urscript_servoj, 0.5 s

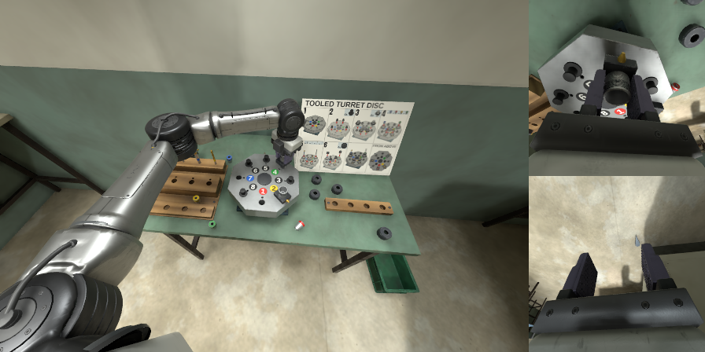R joints 108 89 -90 132 102 -103 6, 322 -411 263, 0 0 -100, 62 -79 0, 61. L joints 83 42 -84 82 85 -91 31, 608 278 145, 0 0 -100, -15 -99 0, 31. Torso joints 294. Base. Head 40 54. Camera 216 47 628, 46 38 -80, 64 -77 0
servoj([1.8769, 1.5590, -1.5663, 2.3030, 1.7848, -1.7970, 0.1045]) # right
rq_move(91) # right
servoj([1.4549, 0.7301, -1.4605, 1.4240, 1.4841, -1.5935, 0.5416]) # left
rq_move(171) # left
set_torso([0.294])
set_base([0.000, 0.000, 0.0000])
set_head([0.6956, 0.9342])

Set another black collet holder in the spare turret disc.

servoj([1.8765, 1.5582, -1.5667, 2.3026, 1.7844, -1.7960, 0.1050]) # right
servoj([1.4192, 0.7269, -1.4658, 1.4163, 1.4618, -1.5603, 0.5372]) # left
rq_move(255) # left
set_base([0.000, 0.000, 0.0006])
set_head([0.6943, 0.9347])
